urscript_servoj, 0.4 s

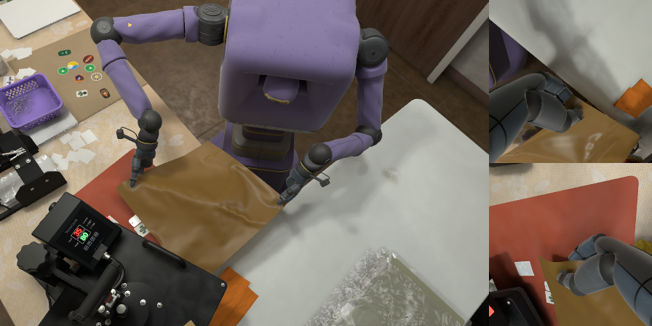R joints 105 77 -122 118 -141 49 59, 524 -429 169, 97 0 -26, -25 -16 -95, 0, tips 24 34 105, 26 48 106, 7 48 106. L joints 34 20 -44 113 -148 73 7, 511 32 140, 67 -72 -18, 13 -13 98, 0, tips 24 -35 105, 26 -48 106, 7 -48 106. Torso joints 322. Camera 1002 -172 1279, -47 6 -88, -8 99 11
servoj([1.8331, 1.3471, -2.1369, 2.0584, -2.4609, 0.8477, 1.0286]) # right
rq_move(255) # right
set_thumb([0.024, 0.034, 0.105]) # right
set_index([0.026, 0.048, 0.106]) # right
set_middle([0.007, 0.048, 0.106]) # right
servoj([0.5892, 0.3562, -0.7640, 1.9777, -2.5908, 1.2807, 0.1308]) # left
rq_move(255) # left
set_thumb([0.024, -0.035, 0.105]) # left
set_index([0.026, -0.048, 0.106]) # left
set_middle([0.007, -0.048, 0.106]) # left
set_torso([0.322])

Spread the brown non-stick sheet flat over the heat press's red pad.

servoj([1.8347, 1.3436, -2.1340, 2.0236, -2.4365, 0.8252, 0.9985]) # right
set_thumb([0.024, 0.037, 0.104]) # right
set_index([0.026, 0.045, 0.105]) # right
set_middle([0.007, 0.045, 0.105]) # right
servoj([0.5974, 0.3313, -0.7748, 1.9570, -2.6171, 1.2768, 0.1402]) # left
set_thumb([0.024, -0.038, 0.103]) # left
set_index([0.026, -0.045, 0.105]) # left
set_middle([0.007, -0.045, 0.105]) # left
